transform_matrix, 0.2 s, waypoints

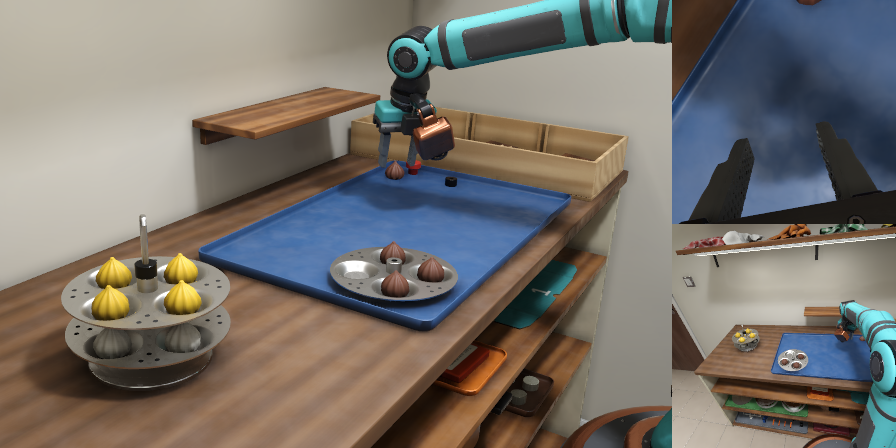R 701 96 87, 21 -11 -97, -50 -87 -1, 50. Camera -189 1239 492, 63 -69 -35, -73 -69 3
matrix: 0.843 -0.497 0.206 0.701 -0.484 -0.868 -0.112 0.096 0.234 -0.006 -0.972 0.087; gripper: 0.050

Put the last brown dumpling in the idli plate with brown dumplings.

matrix: 0.841 -0.498 0.210 0.740 -0.484 -0.867 -0.119 0.048 0.241 -0.002 -0.970 0.087
